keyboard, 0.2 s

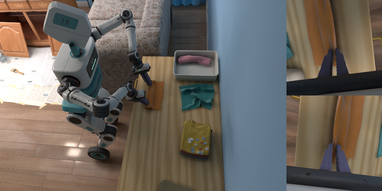R -145 1463 1037, 41 90 16, 91 -39 -13, 11. L -119 1465 1211, 35 90 -28, -91 39 13, 10. Base. Camera 1493, -9 79 60, 99 11 0

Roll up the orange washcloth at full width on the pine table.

R> a6 r4 w1 i1 j7 x2 L> a6 r5 w1 i1 j7 x3
